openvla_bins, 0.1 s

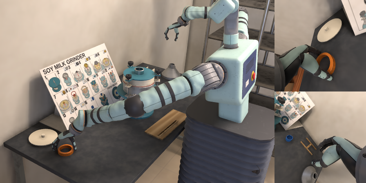R 215 -332 2043, -5 88 46, -93 -21 31, 39, tips 12 13 104, 20 65 105, 5 65 106. L -338 268 1530, -5 89 46, 100 2 6, 79, tips 13 5 105, 20 -86 105, 5 -87 105. Base. Camera 978, 5 -89 -46

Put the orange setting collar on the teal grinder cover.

128 128 128 128 128 128 125 128 128 128 128 128 128 128 128 128 128 128 128 128 128 128 222 128 128 128 128 130 128 128 130 128 128 128 128
